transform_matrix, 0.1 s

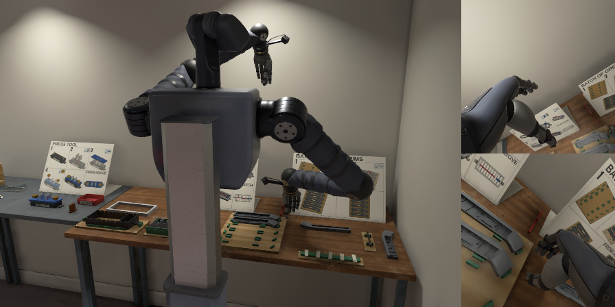R 498 -194 69, 0 0 -100, 100 4 0, 44, tips 15 17 124, 21 77 125, 4 76 125, -13 77 122, -28 79 109. L 614 -82 616, 0 0 -100, -100 0 0, 96, tips 15 12 123, 21 -106 124, 4 -106 125, -13 -107 122, -28 -104 102. Base. Camera -929 -317 705, 94 24 -25, 25 -97 -2
right matrix: -0.040 0.999 -0.002 0.498 0.999 0.040 0.001 -0.194 0.001 -0.002 -1.000 0.069; gripper: 0.044; thumb: 0.015 0.017 0.124; index: 0.021 0.077 0.125; middle: 0.004 0.076 0.125; ring: -0.013 0.077 0.122; little: -0.028 0.079 0.109
left matrix: 0.000 -1.000 -0.001 0.614 -1.000 0.000 0.001 -0.082 -0.001 0.001 -1.000 0.616; gripper: 0.096; thumb: 0.015 0.012 0.123; index: 0.021 -0.106 0.124; middle: 0.004 -0.106 0.125; ring: -0.013 -0.107 0.122; little: -0.028 -0.104 0.102
base: 0.000 0.000 0.000

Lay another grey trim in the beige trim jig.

right matrix: -0.038 0.999 -0.003 0.504 0.999 0.038 0.001 -0.259 0.001 -0.003 -1.000 0.069; gripper: 0.045; index: 0.021 0.076 0.125
